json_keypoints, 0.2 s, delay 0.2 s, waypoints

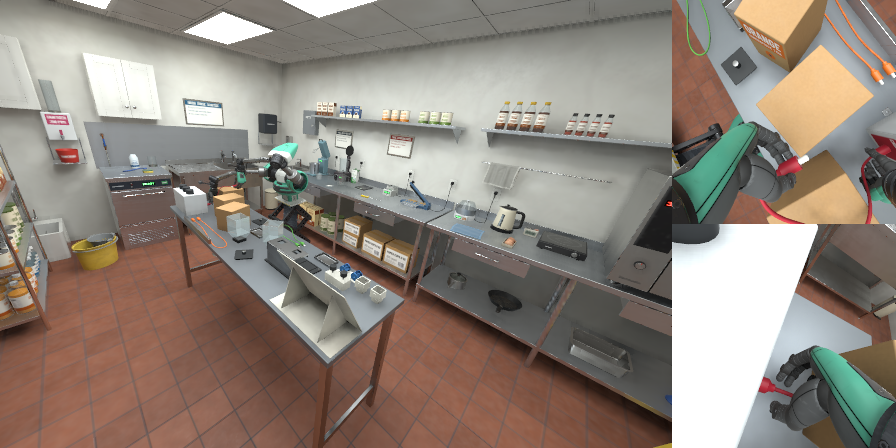R 628 -258 924, 14 31 -94, -17 -93 -33, 28, tips 15 25 124, 24 68 125, 6 68 125, -10 40 66, -21 39 61. L 467 -117 1095, 13 -66 -74, 1 -75 66, 16, tips 15 -32 124, 24 -63 125, 7 -63 125, -10 -43 56, -22 -42 51. Base. Camera 1372 1922 1679, -68 -62 -38, -70 71 9
{"right": {"points": [611.1, -295.5, 1036.2, 632.3, -235.8, 931.6, 624.3, -280.0, 915.6], "thumb": [15.1, 25.4, 124.3], "index": [23.6, 68.2, 125.1], "middle": [6.2, 68.1, 125.0], "ring": [-9.7, 39.8, 65.9], "little": [-21.3, 38.5, 61.4]}, "left": {"points": [450.6, -38.4, 1184.5, 466.8, -130.6, 1107.3, 466.6, -103.7, 1083.5], "thumb": [14.7, -32.0, 124.3], "index": [23.8, -62.7, 125.2], "middle": [6.8, -63.0, 125.2], "ring": [-10.0, -43.3, 55.5], "little": [-21.9, -42.0, 50.5]}, "base": [0.0, 0.0, 0.000]}

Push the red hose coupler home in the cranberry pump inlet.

{"right": {"points": [605.7, -299.5, 1062.6, 616.8, -238.0, 957.4, 618.2, -283.8, 941.9], "thumb": [15.3, 25.5, 124.3], "index": [23.6, 68.1, 125.1], "middle": [6.3, 68.2, 124.8], "ring": [-9.7, 39.9, 65.6], "little": [-20.9, 38.6, 60.9]}, "left": {"points": [449.7, -38.4, 1185.1, 466.0, -125.2, 1103.2, 465.7, -109.1, 1088.8], "thumb": [18.7, -59.0, 113.3], "index": [20.6, -48.3, 120.1], "middle": [5.4, -50.1, 119.9], "ring": [-10.1, -43.6, 55.4], "little": [-21.1, -41.2, 51.1]}, "base": [0.4, 0.0, 0.001]}
